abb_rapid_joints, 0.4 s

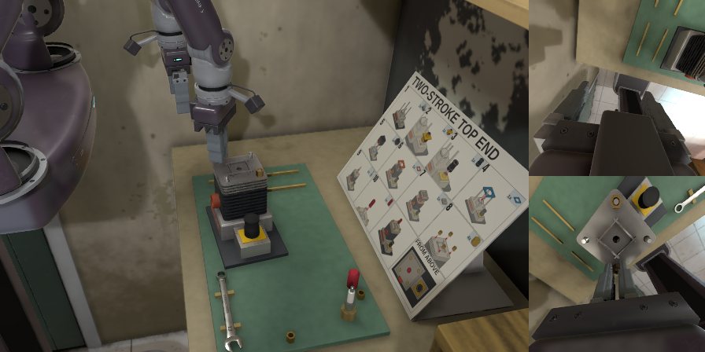R joints -42 34 34 85 0 27 -108, 363 85 176, 0 0 -100, -50 -87 0, 12. L joints 18 10 37 122 0 11 -12, 301 268 220, 0 0 -100, 9 -100 0, 94. Torso joints 860. Base. Camera 291 -697 677, 17 80 -58, 98 -21 0
T_ROB_R: MoveAbsJ [-42.0,33.9,33.5,84.9,0.2,27.4,-108.4], vmax, fine, tool0;
T_ROB_R: g_MoveTo 12.1;
T_ROB_L: MoveAbsJ [17.8,9.8,36.9,122.4,-0.4,10.7,-12.0], vmax, fine, tool0;
T_ROB_L: g_MoveTo 94.0;
Set_torso [859.8];
Set_base [0.0,0.0,0.0];

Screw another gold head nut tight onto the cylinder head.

T_ROB_R: MoveAbsJ [-42.1,33.9,33.5,84.9,-0.2,27.5,-54.5], vmax, fine, tool0;
T_ROB_R: g_MoveTo 7.1;
T_ROB_L: MoveAbsJ [17.7,9.7,36.9,122.5,-0.5,10.7,-11.9], vmax, fine, tool0;
Set_base [-0.1,-0.2,0.0];
